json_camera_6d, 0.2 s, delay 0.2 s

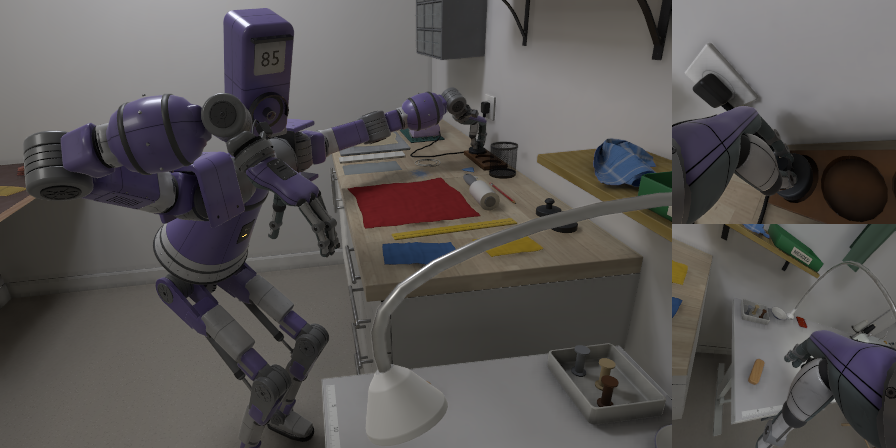R -56 23 763, 8 91 40, 86 14 -49, 96, tips 15 -12 123, 21 106 124, 4 106 125, -13 107 122. L 515 -287 1682, 20 85 49, -74 45 -50, 10, tips 15 -32 124, 21 -57 126, 4 -56 125, -13 -50 122. Base. Camera 1368, -8 -91 -40
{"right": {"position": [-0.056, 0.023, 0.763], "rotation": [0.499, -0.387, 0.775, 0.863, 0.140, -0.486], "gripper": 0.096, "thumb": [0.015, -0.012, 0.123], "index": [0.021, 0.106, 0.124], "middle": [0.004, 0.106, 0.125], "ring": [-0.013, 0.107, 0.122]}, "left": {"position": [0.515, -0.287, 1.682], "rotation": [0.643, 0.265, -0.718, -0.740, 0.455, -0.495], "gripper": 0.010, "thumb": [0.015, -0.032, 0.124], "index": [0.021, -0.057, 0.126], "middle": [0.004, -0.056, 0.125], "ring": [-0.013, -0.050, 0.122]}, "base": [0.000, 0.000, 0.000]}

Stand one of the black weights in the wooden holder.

{"right": {"position": [-0.055, 0.023, 0.763], "rotation": [0.499, -0.387, 0.775, 0.863, 0.140, -0.486], "gripper": 0.096, "thumb": [0.015, -0.012, 0.123], "index": [0.021, 0.106, 0.124], "middle": [0.004, 0.106, 0.125], "ring": [-0.013, 0.107, 0.122]}, "left": {"position": [0.515, -0.294, 1.679], "rotation": [0.643, 0.265, -0.718, -0.740, 0.455, -0.496], "gripper": 0.000, "thumb": [0.016, -0.043, 0.121], "index": [0.020, -0.048, 0.123], "middle": [0.004, -0.054, 0.124], "ring": [-0.013, -0.050, 0.122]}, "base": [0.000, 0.000, 0.000]}
